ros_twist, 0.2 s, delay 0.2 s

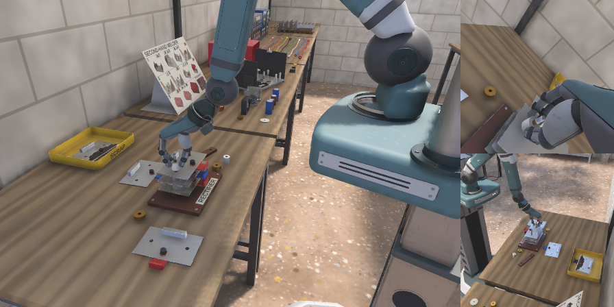R 491 169 122, 3 0 -100, 94 35 3, 13, tips 15 33 124, 25 62 125, 6 61 125. Base. Camera -23 687 552, 48 -73 -49, -83 -56 2

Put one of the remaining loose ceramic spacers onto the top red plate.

twist: {linear: {x: 0.000, y: 0.000, z: 0.000}, angular: {x: 0.00, y: 0.00, z: 0.00}}
gripper: {position: 0.000}
thumb: {thumb_x: -0.004, thumb_y: -0.036, thumb_z: 0.015}
index: {index_x: 0.001, index_y: 0.018, index_z: 0.007}
middle: {middle_x: 0.000, middle_y: 0.015, middle_z: 0.003}
cmd_vel: {linear: {x: 0.000, y: 0.000}, angular: {z: 0.00}}
